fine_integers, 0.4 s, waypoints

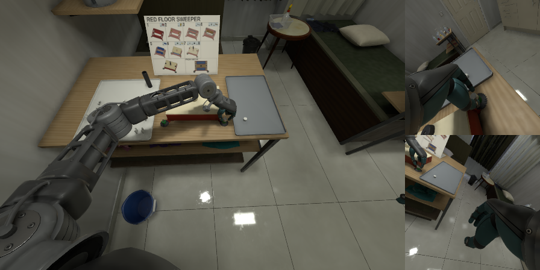R 451 -408 1076, 0 0 -100, 95 30 0, 36, tips 15 21 124, 24 72 126, 6 72 125, -10 41 66. L 620 124 888, 0 -1 -100, -52 86 -1, 13, tips 15 -28 125, 15 -66 126, 7 -45 70, -10 -40 64. Base. Head 29 61. Camera 217 32 1443, 42 23 -88, 49 -87 0
45100,-40845,107631,-18568,-25327,-51,3589,1506,2145,12408,2396,7239,12570,592,7228,12535,-988,4055,6561,61957,12367,88776,8404,-30245,144,1277,1518,-2761,12469,1517,-6594,12598,657,-4481,7022,-1009,-4030,6419,0,0,0,5090,10710

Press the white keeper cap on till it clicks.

45094,-40825,107620,-18567,-25327,-52,3695,1465,2066,12433,2398,7233,12572,600,7282,12537,-988,4046,6513,62087,12597,89440,8449,-30251,183,1260,1481,-2782,12469,1576,-6470,12601,653,-4483,7127,-1012,-4042,6554,-3,1,3,5088,10710
